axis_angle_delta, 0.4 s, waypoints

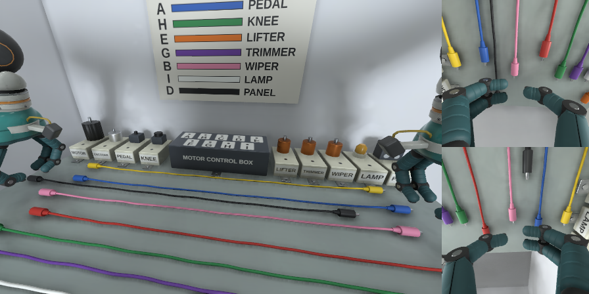R 373 -365 855, -4 -17 -98, 96 -27 1, 21, tips 0 -20 129, 12 19 131, -12 19 131. L 559 341 852, 5 18 -98, -97 26 0, 22, tips 0 20 129, 12 -19 130, -12 -19 130. Base. Head -7 25. Camera 199 -11 1063, 90 -11 -42, -12 -99 0

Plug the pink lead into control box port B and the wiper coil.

right position: 0.2 2.4 -4.5; rotation: 0.02 0.23 0.97 0.6; gripper: 2.2; thumb: 0.0 -0.1 0.0; index: 0.0 0.0 0.0; middle: 0.0 0.0 0.0
left position: -0.2 -1.9 -4.4; rotation: -0.07 -0.02 -1.00 0.5; gripper: 2.3; thumb: 0.0 0.0 0.0; index: 0.0 0.0 0.0; middle: 0.0 0.0 0.0
head: 0.1 0.0
